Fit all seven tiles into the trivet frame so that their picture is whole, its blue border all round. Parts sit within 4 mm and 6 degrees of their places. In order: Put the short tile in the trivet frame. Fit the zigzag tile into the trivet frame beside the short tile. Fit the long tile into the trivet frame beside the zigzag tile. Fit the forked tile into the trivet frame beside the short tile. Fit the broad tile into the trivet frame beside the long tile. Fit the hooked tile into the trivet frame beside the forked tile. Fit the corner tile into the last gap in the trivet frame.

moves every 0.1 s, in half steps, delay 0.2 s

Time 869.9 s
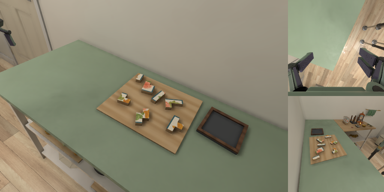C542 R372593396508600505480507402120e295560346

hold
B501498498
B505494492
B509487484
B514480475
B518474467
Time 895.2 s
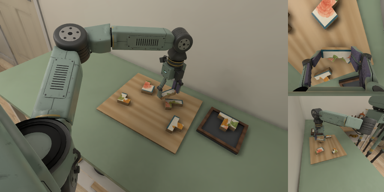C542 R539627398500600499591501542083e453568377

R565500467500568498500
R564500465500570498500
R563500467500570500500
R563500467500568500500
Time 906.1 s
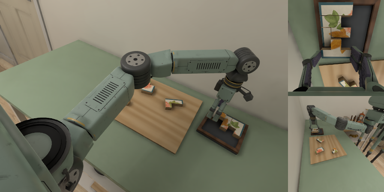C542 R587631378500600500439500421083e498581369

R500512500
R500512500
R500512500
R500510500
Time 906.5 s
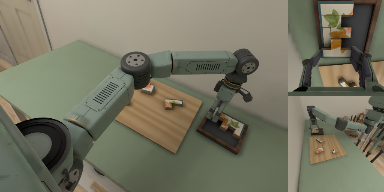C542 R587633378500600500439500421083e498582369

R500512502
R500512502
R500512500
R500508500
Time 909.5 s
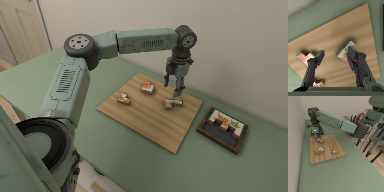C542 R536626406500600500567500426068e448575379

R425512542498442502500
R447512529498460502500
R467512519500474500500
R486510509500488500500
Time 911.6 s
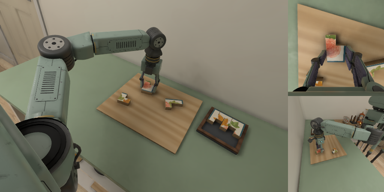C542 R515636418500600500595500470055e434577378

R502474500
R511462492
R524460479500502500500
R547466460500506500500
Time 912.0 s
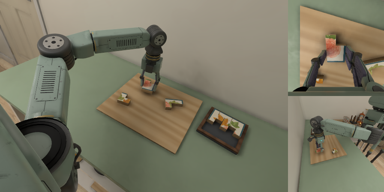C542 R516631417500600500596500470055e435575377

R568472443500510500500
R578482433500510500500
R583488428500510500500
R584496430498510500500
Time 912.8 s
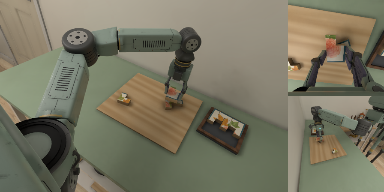C542 R546625392499600500591501458055e457570378

R583500428500510500500
R583500428500510500500
R582500430500510500500
R582500430500512498500
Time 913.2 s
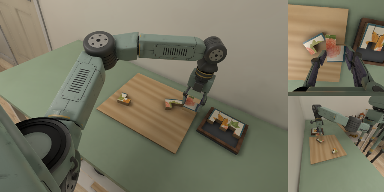C542 R564625377499600500587501452055e474571376

R582502430500510498500
R584504430500510498500
R582506430500510500500
R575508436502510500500
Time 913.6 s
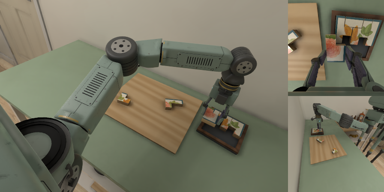C542 R581625363500600500584500445055e492571370

R564512444502508498500
R549512460500506498500
R532512475500504498500
R512510489
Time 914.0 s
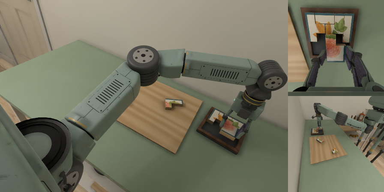C542 R595628351499600500580500440055e506573362

R504508497
R500504500
hold
hold
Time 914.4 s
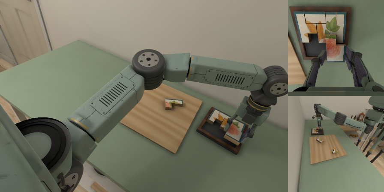C542 R597629350500600500580500439055e507574361

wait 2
R500500500
R500502500
R500506500500502500500
R500508500
R500510500
R500512500
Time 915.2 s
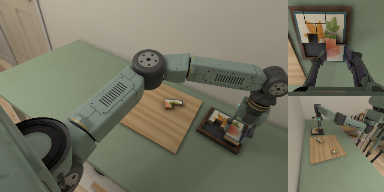C542 R597630350500600500579500439055e507575362

R498512500
R498512500
R500512500
R500512500
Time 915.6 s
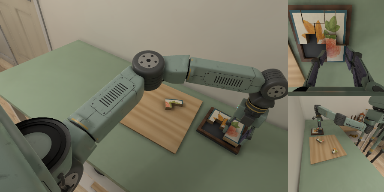C542 R597632350500600500579500439055e507576362

R500512500
R500508500
hold
R500500500
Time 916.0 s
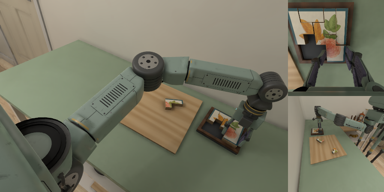C542 R597635350500600500579500439055e507577362

R500500500
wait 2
R500500500500500500510
R500500500500500500506
hold
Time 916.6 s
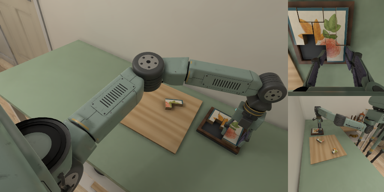C542 R597635350500600500579500439056e507577362

hold
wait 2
R500488500
R498474502
R493464507500504500500
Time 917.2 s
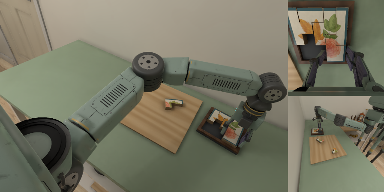C542 R597635350500600500579500439061e507577362

R483462518500510500479
R464470534500520500500
R449476549500528500500
R439484559500532502500
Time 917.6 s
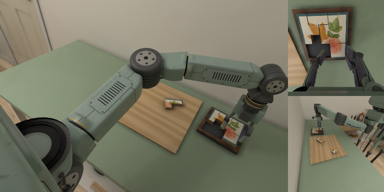C542 R593627354500600500574500433053e503573364

R437492560500534502500
R437498560498536500500
R437500560498536500500
R439500559500536502500
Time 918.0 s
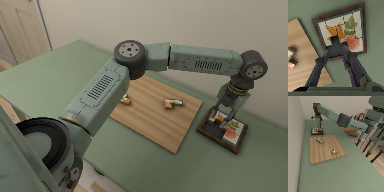C542 R580625366500600500556500417040e489573371

R439500559500534502500
R437502562500534500500
R437504560500534500500
R435506562500536500500
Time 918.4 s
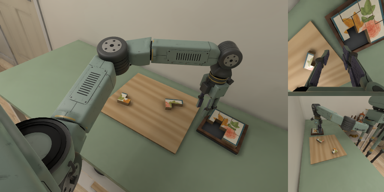C542 R567625378500600500533500406040e477574376

R439508559500536500500
R444510554500532502500e451520512
R449512549500528502500
R462514536500520502500
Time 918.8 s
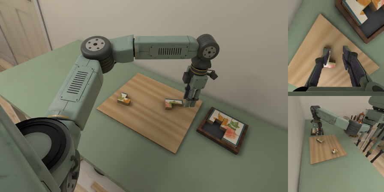C542 R553627391500600500508500400040e464577379

R478512521500512500500
R491510508500506500500
R496508503
R500506500
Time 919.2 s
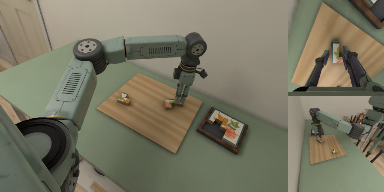C542 R548629396500600500498500400040e459579380

hold
hold
hold
R500510502
R498520502
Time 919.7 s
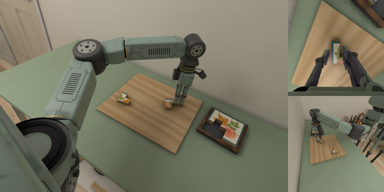C542 R548630396500600500497500400040e459579380

R498524500
R498520500
R500514500
R500510500500500500482
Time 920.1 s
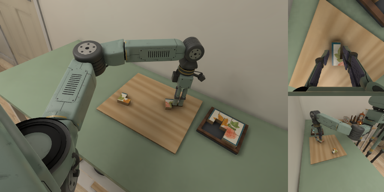C542 R548634396500600500497500400040e459581381

R500506500
hold
hold
hold
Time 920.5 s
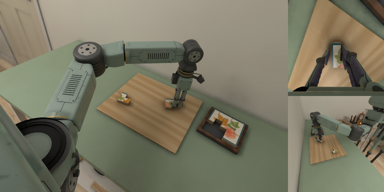C542 R548636396500600500497500400030e459582381

R500500500
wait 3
R500488500
R500472500
R503462495500492500500
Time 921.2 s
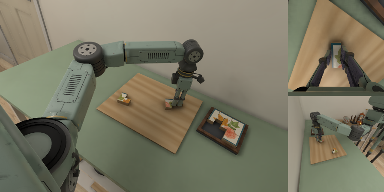C542 R547635396500600500497500400027e459582381

R508460490500480500500
R516468480500462500500
R523474471500448500500
R526482466500438500500
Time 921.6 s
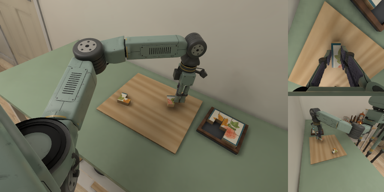C542 R549627394500600500512500401027e461577380

R528488466500434500500
R528496466500432500500
R528500466500432500500
R527500464500434500500
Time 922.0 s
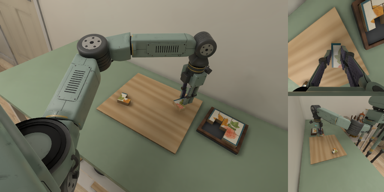C542 R555625387500600500556500417027e465573378

R527500464500432500500
R528500466500434500500
R528498466500432500500
R528498466500432498500
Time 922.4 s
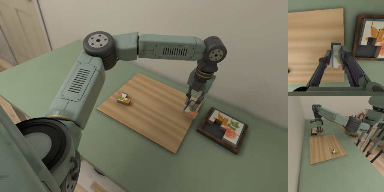C542 R561625380500600500588500452027e471570376

R528500466500432498500
R528500466498432500500
R528500466498434500500
R528500466500434500500e526494489
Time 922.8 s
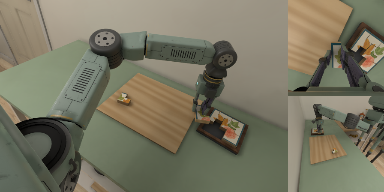C542 R566625373500600500600500493027e475567375

R527500464500434500500e527510494
R528504466500432500500e530514496
R528508466500432500500e529504492
R524510469500438500500e524496489
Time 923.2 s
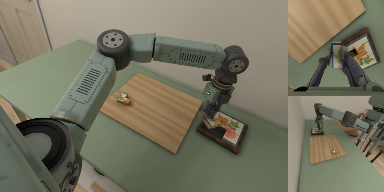C542 R572625366500600500592500540027e481567372

R521510471500446500500
R514512481500462500500
R510512490500476498500
R505510495500488498500
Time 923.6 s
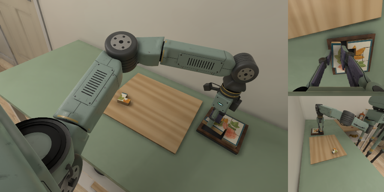C542 R577627360499600500567500574027e487567370

R502508498
hold
hold
hold
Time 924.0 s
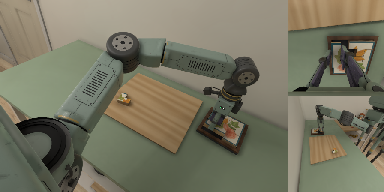C542 R578629359500600500561500579027e488567370

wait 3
R500502500
R500504500
R500508500
R500512500
R500512500
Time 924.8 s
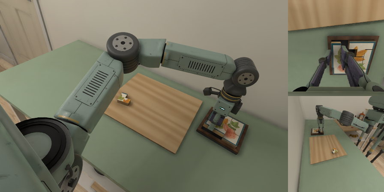C542 R578630359500600500561500579027e488567370

R500512500
R500512500
R500512500
R500512500
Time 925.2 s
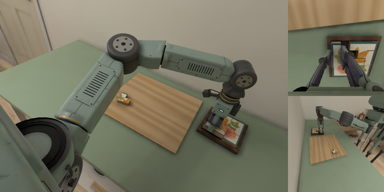C542 R578633359500600500561500579027e488568371

R500510500
R500508500
R500504500
R500502500
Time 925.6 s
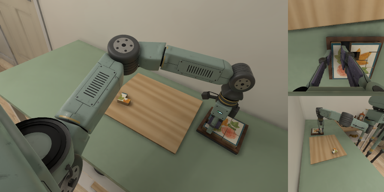C542 R578635359500600500561500579027e488569371

hold
hold
R500500500500500502510
R500500500500500502506
hold
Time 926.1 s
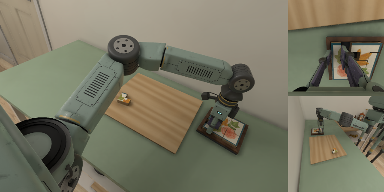C542 R578635359500600500561500579028e488569371

hold
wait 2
R500488500
R498474500
R491464504500508498500
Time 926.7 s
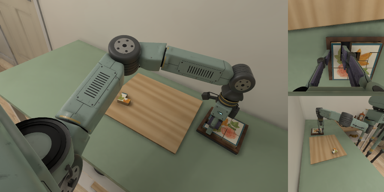C542 R578634359499600500561500579033e488569371

R477464509500520500535
R457468519500538500500
R438476527500554500500
R427484533500566500500
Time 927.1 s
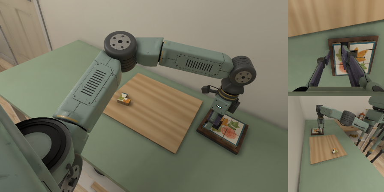C542 R573627361500600500572500569039e483566371

R425492532500568500500
R423498534500570502500
R423500534500568502500
R423502534498568502500e426526517
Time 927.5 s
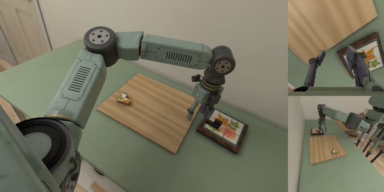C542 R557625367501600501596499528068e467567376

R425502532498568500500
R425502532500570502500
R423502534500570502500
R423502534500570502500
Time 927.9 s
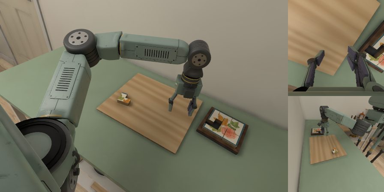C542 R541625374501600500598500479068e451572379

R421502534500570500500
R425500532500568500500
R425502532500568502500
R423502534500570502500
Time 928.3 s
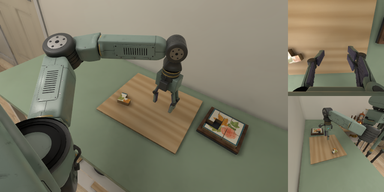C542 R525625381501600500575500434068e435577378

R425502533500570502500e432502479
R425502533500570500500e434496475
R425502532500568502500e436510476
R423506532500568502500e438510474
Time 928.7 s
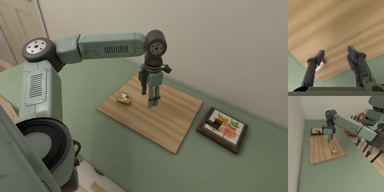C542 R509626388501600500534500406068e420579374

R425508533500568502500e441496469
R431510530500564500500e449500471
R440512526500556500500e457518478
R457514519500540500500
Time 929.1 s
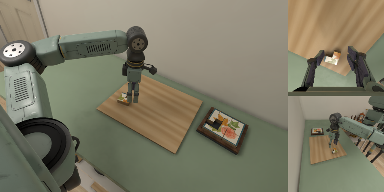C542 R493627394500600500486500401068e408580368

R472512512500526502500
R487510505500512502500
R496510501
hold
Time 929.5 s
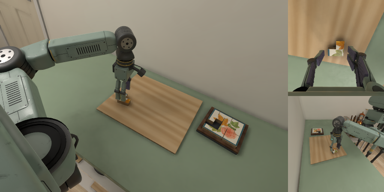C542 R487630397500600500466500406068e403584365

R500502500500500500500
hold
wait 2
R500508502
R500514502
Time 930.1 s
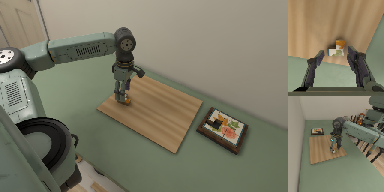C542 R487631397500600500466500406068e403584365

R500518502
R500516500
R500512500
R500506500500500500482
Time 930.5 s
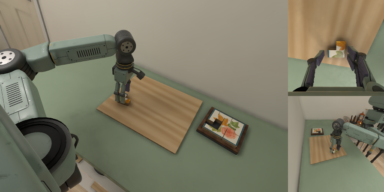C542 R487634397500600500466500406068e403586365

R500504500
hold
R500502500
hold
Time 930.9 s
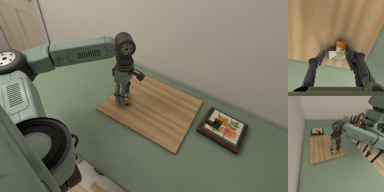C542 R487635397500600500466500406057e403586366

hold
hold
R500500500500500500495
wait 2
R500488500
R502474500
R513462495500496500500
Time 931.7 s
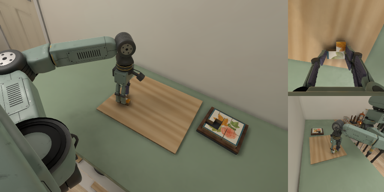C542 R487634397500600500466500406055e403586366

R529460490500490500500
R556466483500480500500
R579474476500470500500
R594484469500464500500
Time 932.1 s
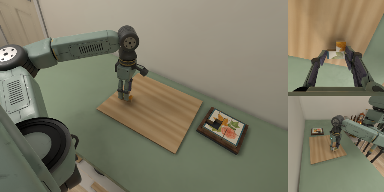C542 R493627396500600500473500404055e408581368

R597490466500462500500
R599494466500462500500
R598498468500464498500
R600500468500464498500
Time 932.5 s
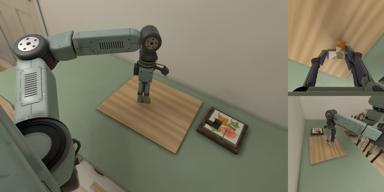C542 R513624389499600500499500400055e425575374

R598500468500464498500
R596500468502464500500
R598500468502462500500
R598500468500462498500
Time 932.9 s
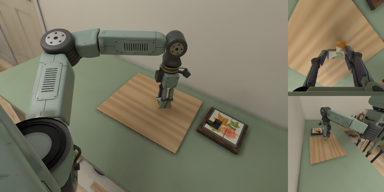C542 R531624383500600500522500402055e439572377

R598500468500462498500
R599500466502464498500
R599502466502464500500
R598504468500464500500
